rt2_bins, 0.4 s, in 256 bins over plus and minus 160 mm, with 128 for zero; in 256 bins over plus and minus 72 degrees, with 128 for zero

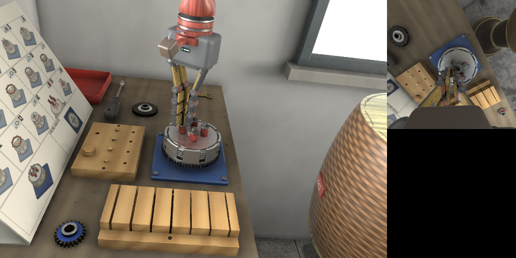R 524 17 932, 0 0 -100, -96 29 0, 6. Base. Camera 432 552 1256, 11 -83 -55, -97 -20 12

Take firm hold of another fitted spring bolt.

0 127 128 129 128 128 127 214 128 128 128
